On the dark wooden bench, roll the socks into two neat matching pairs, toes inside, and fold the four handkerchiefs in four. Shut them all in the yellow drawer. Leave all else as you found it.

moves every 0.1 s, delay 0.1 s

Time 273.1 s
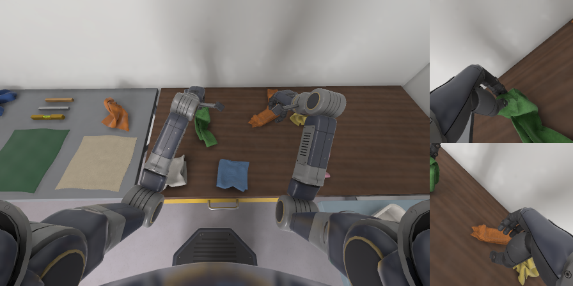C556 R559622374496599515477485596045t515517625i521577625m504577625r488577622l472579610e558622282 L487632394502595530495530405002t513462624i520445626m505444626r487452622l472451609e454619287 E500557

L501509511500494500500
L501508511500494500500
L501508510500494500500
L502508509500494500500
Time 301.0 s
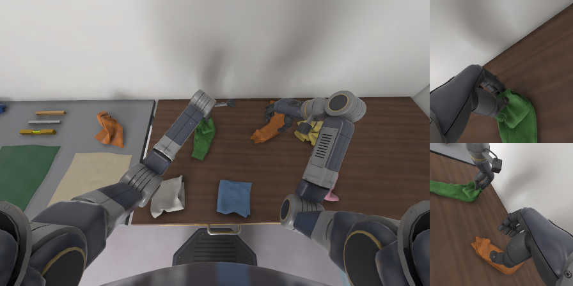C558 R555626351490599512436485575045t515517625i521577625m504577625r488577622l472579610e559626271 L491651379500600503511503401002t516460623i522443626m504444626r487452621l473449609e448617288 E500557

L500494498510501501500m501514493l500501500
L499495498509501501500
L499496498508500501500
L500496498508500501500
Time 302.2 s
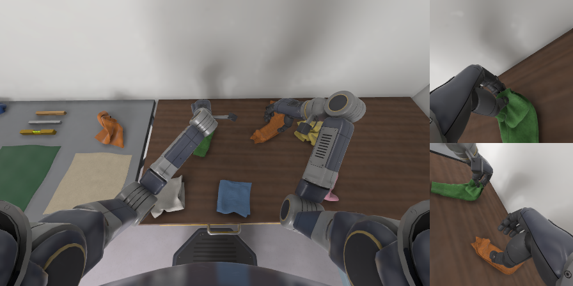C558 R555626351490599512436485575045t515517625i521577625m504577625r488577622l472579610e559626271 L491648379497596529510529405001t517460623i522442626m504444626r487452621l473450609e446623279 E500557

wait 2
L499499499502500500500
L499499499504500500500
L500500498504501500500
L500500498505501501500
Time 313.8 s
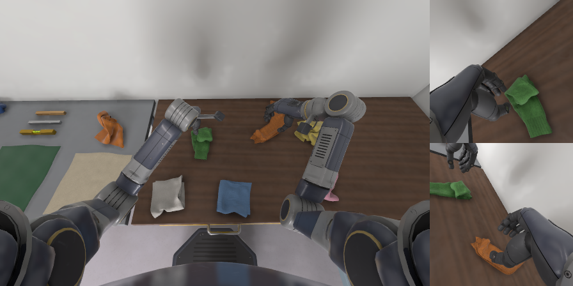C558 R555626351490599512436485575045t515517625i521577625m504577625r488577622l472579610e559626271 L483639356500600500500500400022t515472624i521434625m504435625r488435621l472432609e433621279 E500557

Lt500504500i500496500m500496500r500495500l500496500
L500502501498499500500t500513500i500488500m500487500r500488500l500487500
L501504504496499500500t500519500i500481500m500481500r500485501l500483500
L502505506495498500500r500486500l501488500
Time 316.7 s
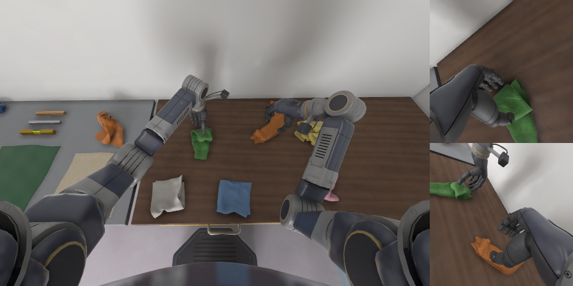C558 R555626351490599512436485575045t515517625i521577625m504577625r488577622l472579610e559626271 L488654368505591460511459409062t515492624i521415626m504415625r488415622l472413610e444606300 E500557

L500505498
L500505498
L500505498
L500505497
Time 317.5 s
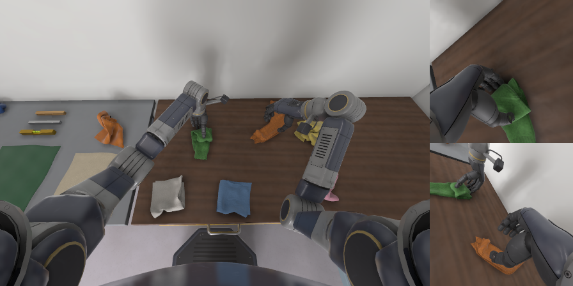C558 R555626351490599512436485575045t515517625i521577625m504577625r488577622l472579610e559626271 L488659367505591460511460409062t515492624i521415626m504415625r488415622l472413610e444608298 E500557

hold
L500500499
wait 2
Lt500495500i500504500m500505500r500505500l500504500
L500500498
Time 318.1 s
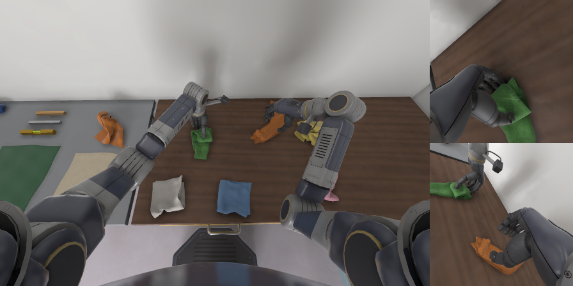C558 R555626351490599512436485575045t515517625i521577625m504577625r488577622l472579610e559626271 L488659367505591460511460409060t515491624i521416626m504416625r488416622l472414610e444608298 E500557

Lt500495500i500504500m500505500r500505500l500503499
Lt500496500i500505500m500505500r500505500l500503500
Lt500496500i500505500m500505500r500505500l500504500
Lt500496500i500505500m500505500r500505500l500505500
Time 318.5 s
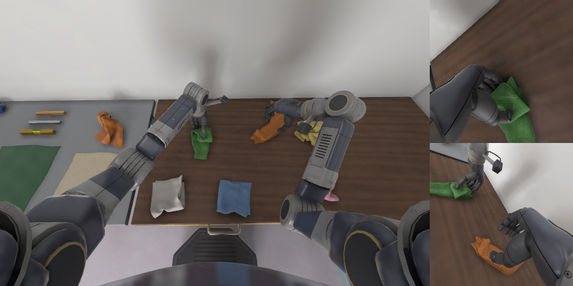C558 R555626351490599512436485575045t515517625i521577625m504577625r488577622l472579610e559626271 L488660367505591460511460409047t515485624i521422626m504423625r488423622l472419609e444608298 E500557

Lt500496500i500506500m500505500r500505500l500504500
Lt500496500i500506500m500505500r500505500l500504500
Lt500496500i500506500m500505500r500505500l500505500
Lt500495500i500506500m500505500r500505500
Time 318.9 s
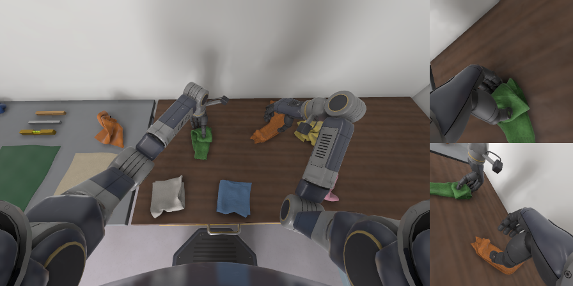C558 R555626351490599512436485575045t515517625i521577625m504577625r488577622l472579610e559626271 L488660367505591460511460409036t515481625i521429626m504429625r488429622l472425609e444608298 E500557

Lt500495500i500506500m500505500r500505500l500505500
Lt500495500i500506500m500505500r500505500l500505500
Lt500495500i500506500m500505500r500505500l500505500
Lt500495500i500507500m500505500r500505500l500505500
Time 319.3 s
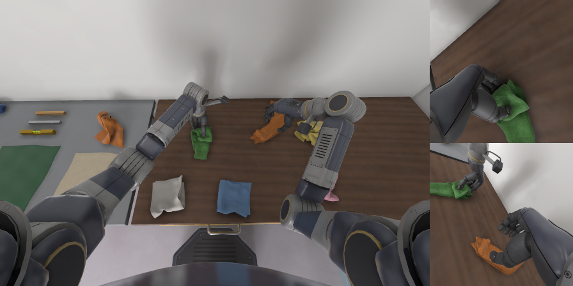C558 R555626351490599512436485575045t515517625i521577625m504577625r488577622l472579610e559626271 L488660367505591460511460409024t515475625i521437626m504436625r488435622l472431609e444608298 E500557

Lt500494500i500507500m500505500r500505500l500505500
Lt500494500i500507500m500505500r500505500l500506500
Lt500494499i500507499m500505500r500505500l500506500
Lt500493499i500508499m500505500r500505500l501506500
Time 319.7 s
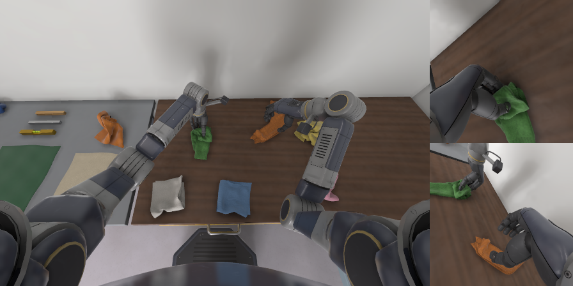C558 R555626351490599512436485575045t515517625i521577625m504577625r488577622l472579610e559626271 L488660367505591460511460409012t515470625i521444626m504442625r488442622l472438609e444608298 E500557

Li500507499m500505500r500505500l501506500
Lt500494500i500507499m500506500r500506500l500506500
Lt500498500i499507498m500506500r500506500l500506500
Lm500507499r500506500l500506500
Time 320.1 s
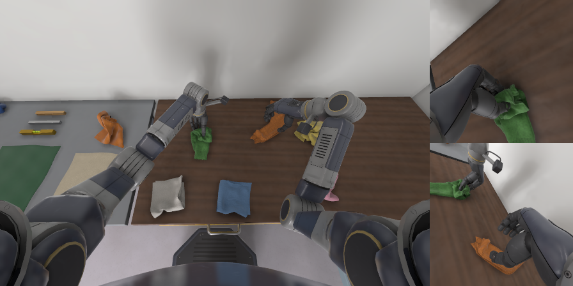C558 R555626351490599512436485575045t515517625i521577625m504577625r488577622l472579610e559626271 L488660367505591460511460409008t515471626i522449626m504447626r488448622l472446610e444608298 E500557

Lt500491498m500503499r500505499l500505500
Lt502474492i499512495m500505496
Lt504460483i498519491m501509494
Lt506454477i497524488m501512493
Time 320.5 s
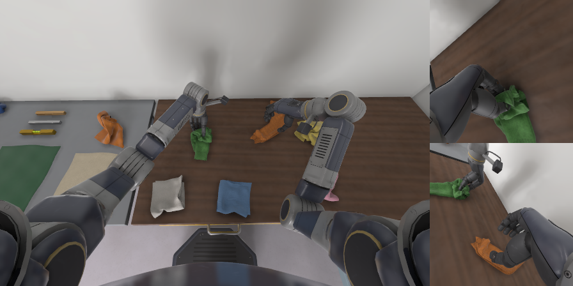C558 R555626351490599512436485575045t515517625i521577625m504577625r488577622l472579610e559626271 L488660367505591460511460409004t515468625i522449626m504449625r488453621l472451610e444608298 E500557

hold
Li497526487
Lt506456477
L499500498i497527486m504512494
hold
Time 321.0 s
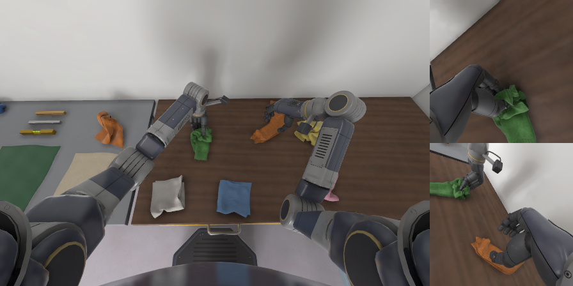C558 R555626351490599512436485575045t515517625i521577625m504577625r488577622l472579610e559626271 L488660367505591460511460409003t515466625i521447626m502449625r488453621l472451610e444608298 E500557

L500500498m502513493
hold
L500501498499500499500
hold
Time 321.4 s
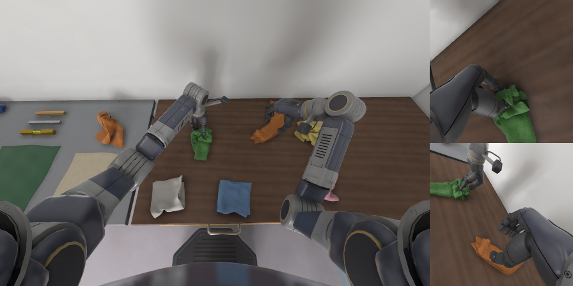C558 R555626351490599512436485575045t515517625i521577625m504577625r488577622l472579610e559626271 L488660367505591460511459409003t516466625i522448626m509448626r488453621l472451610e444608298 E500557

L500500499500500500500
hold
L500500498
hold
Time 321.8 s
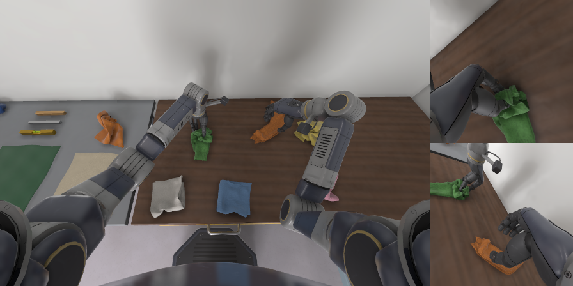C558 R555626351490599512436485575045t515517625i521577625m504577625r488577622l472579610e559626271 L488660366505591459511459410003t516466625i522448626m509448626r488453621l472451610e444608298 E500557

hold
L499500498
hold
L500501498
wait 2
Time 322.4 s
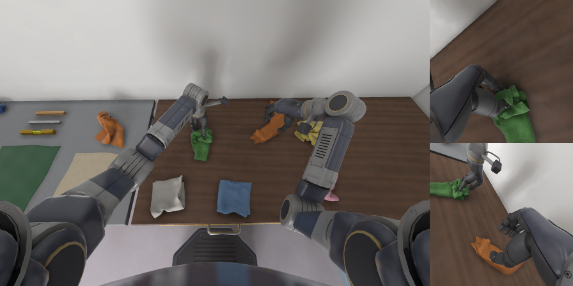C558 R555626351490599512436485575045t515517625i521577625m504577625r488577622l472579610e559626271 L488661366505591459511459410003t516466625i522448626m509448626r488453621l472451610e444609298 E500557

hold
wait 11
L500499498502500500500
L500497498503500500500
L499496498504500500500
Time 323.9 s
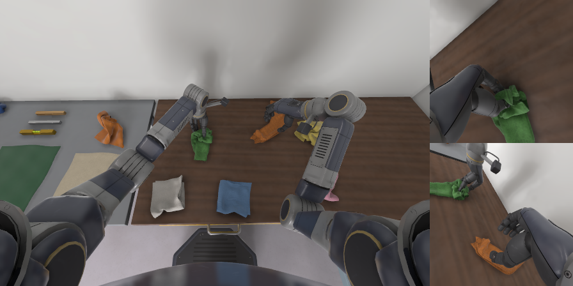C558 R555626351490599512436485575045t515517625i521577625m504577625r488577622l472579610e559626271 L489660366505592461511461409003t516466625i522448626m509448626r488453621l472451610e444609297 E500557

L499495499505501500500
L499495499505501500500
L499495499504500501500
L500495499504500501500
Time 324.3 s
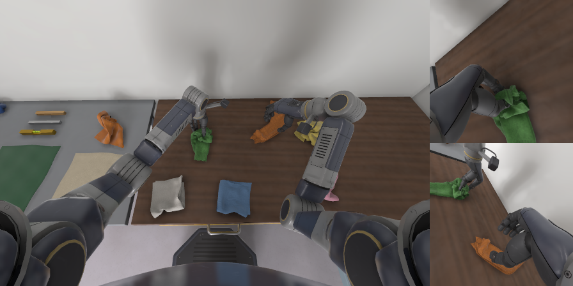C558 R555626351490599512436485575045t515517625i521577625m504577625r488577622l472579610e559626271 L488658366504594467511467406003t516466625i522448626m509448626r488453621l472451610e442611295 E500557

L500496499505500501500
L500495499506500500500
L500495499506501500500e494502497
L499495499506501501500
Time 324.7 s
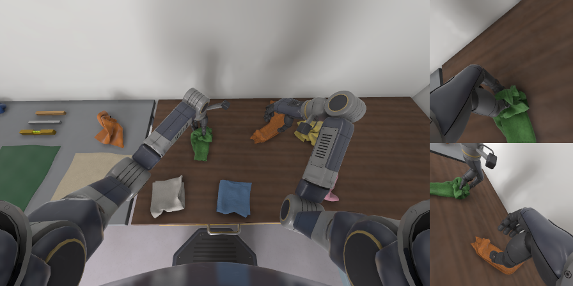C558 R555626351490599512436485575045t515517625i521577625m504577625r488577622l472579610e559626271 L488657366503597475511475404003t516466625i522448626m509448626r488453621l472451610e440613292 E500557

L499495498506500501500
L499495498506500501500
L500495498507501501500
L500495498507501501500
